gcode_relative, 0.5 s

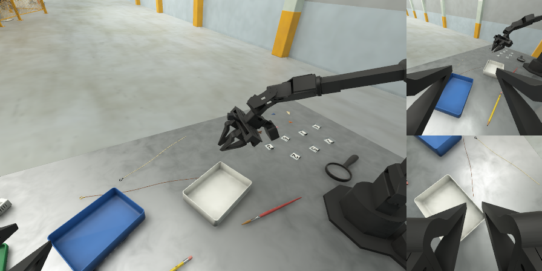R 386 -183 130, 21 54 -81, 94 -35 0, 23. L 242 243 232, 61 -77 -20, -77 -63 8, 66. Camera 28 114 511, 68 -42 -60, -50 -87 5

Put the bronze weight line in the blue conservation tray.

T1 G91 G1 X4.8 Y2.7 Z-2.7 A-2.4 B1.1 C1.4 S19.9
